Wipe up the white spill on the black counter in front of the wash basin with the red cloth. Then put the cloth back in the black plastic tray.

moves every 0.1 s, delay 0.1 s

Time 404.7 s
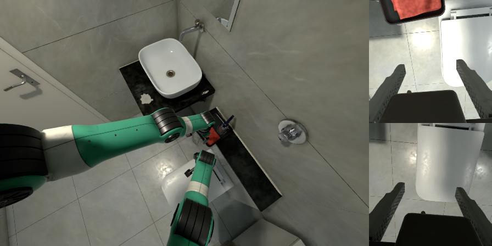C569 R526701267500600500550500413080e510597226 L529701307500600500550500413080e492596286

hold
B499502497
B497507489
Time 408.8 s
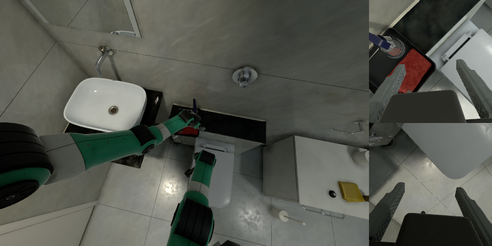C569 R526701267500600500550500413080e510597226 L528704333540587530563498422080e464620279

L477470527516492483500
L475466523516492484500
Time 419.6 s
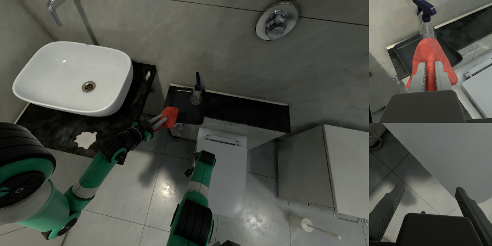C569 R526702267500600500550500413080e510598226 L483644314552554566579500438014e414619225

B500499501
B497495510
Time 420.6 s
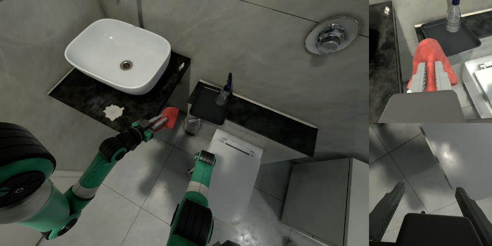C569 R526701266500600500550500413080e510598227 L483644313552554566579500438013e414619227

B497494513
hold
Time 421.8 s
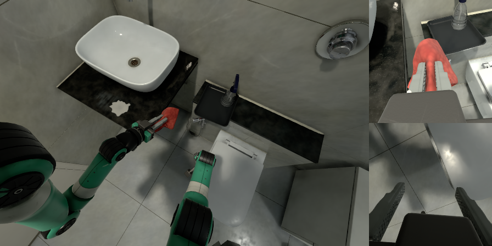C569 R526702267500600500550500413080e510598226 L483644313552554566579500438013e413619225

hold
hold
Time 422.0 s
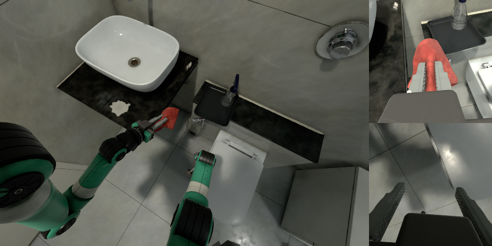C569 R526702267500600500550500413080e510598226 L483644313552554566579500438013e413619225

hold
L497497501502498499500
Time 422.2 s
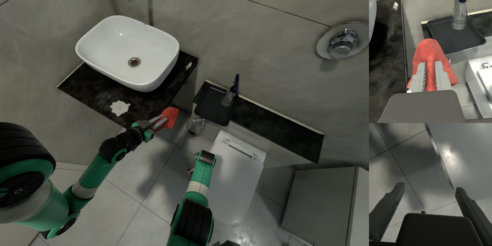C569 R526702267500600500550500413080e510598226 L483644313552554566579500438013e413619225

L493494502504497497500
L485488505507494495500
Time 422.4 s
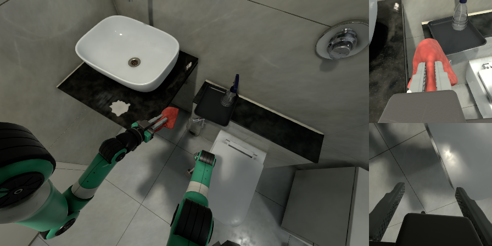C569 R526702267500600500550500413080e510598226 L483643313552553567579500439013e413619225

L477483509510490494500
L466482514510485494500
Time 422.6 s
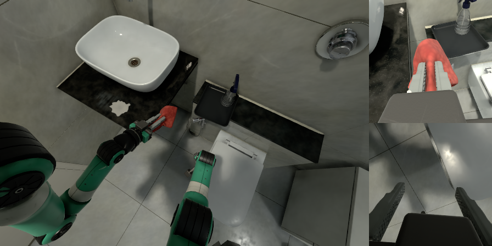C569 R526702267500600500550500413080e510598226 L480641314551548571581500442013e412617223

L456485519509481496500
L449491523506478498500
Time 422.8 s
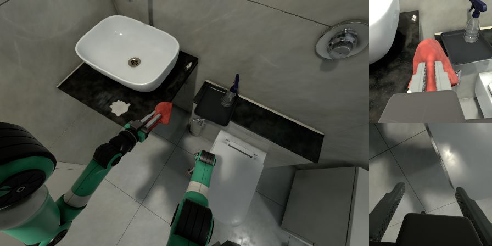C569 R526702267500600500550500413080e510598226 L474638317546542578586501449013e411615219

L445496523504476499500
L443500522501475500500
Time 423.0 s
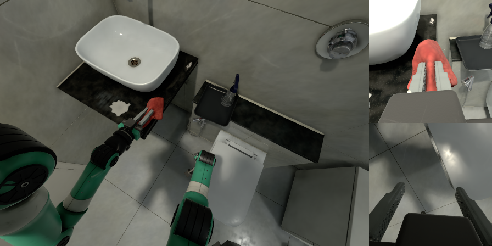C569 R526702267500600500550500413080e510598226 L466637320536539585592501460013e415613214

L441502519500475500500
L440503515499475500500
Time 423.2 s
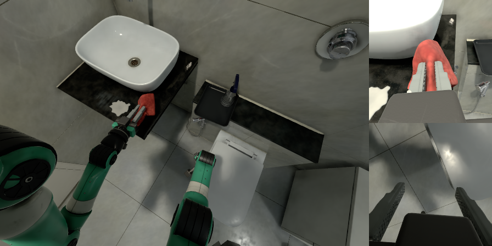C569 R526702267500600500550500413080e510598226 L457637324524538589596501474013e421613211

L439504512498475500500
L439504507498475500500
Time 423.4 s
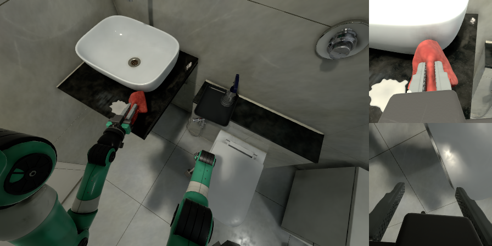C569 R526702267500600500550500413080e510598226 L447637327511539592599501488013e427614210

L440505504498476500500
L446509501497478499500
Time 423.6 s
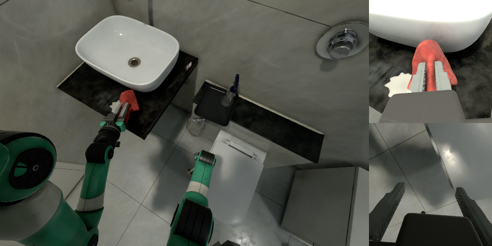C569 R526702267500600500550500413080e510598226 L437638328498540592600500502013e434614210

L454514500496482499500
L468523499495487499500
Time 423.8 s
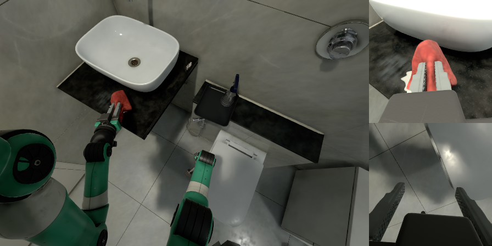C569 R526702267500600500550500413080e510598226 L426640328485542590599500516013e442616212

L482531499495492499500
L492535499494496499500
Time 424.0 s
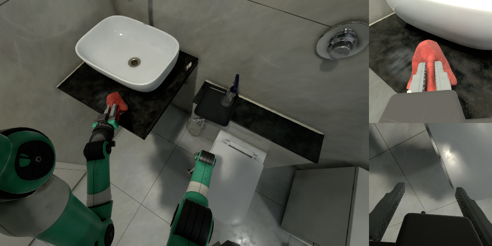C569 R526702267500600500550500413080e510598226 L423644328481544588598500521013e444616213

L497535499494499499500
L498534499494499498500
